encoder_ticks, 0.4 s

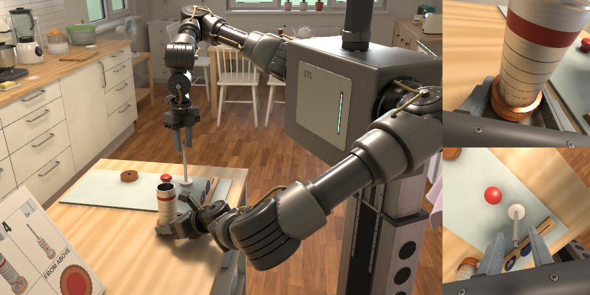R joints 122 61 -128 134 -73 4 46, 374 -389 150, 0 0 -100, -92 -39 0, 34. L joints 67 4 -121 92 17 -34 -103, 490 -176 17, 46 -78 -42, -86 -51 0, 65. Torso joints 784. Base. Camera 705 816 696, -33 -85 -41, -93 37 -2
3439,2743,587,3575,1219,2094,2570,34,2811,2094,674,3099,2240,1657,872,65,784,0,0,2048

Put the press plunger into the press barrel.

3438,2742,588,3575,1220,2095,2571,31,2811,2095,674,3101,2241,1656,871,55,784,0,0,2048
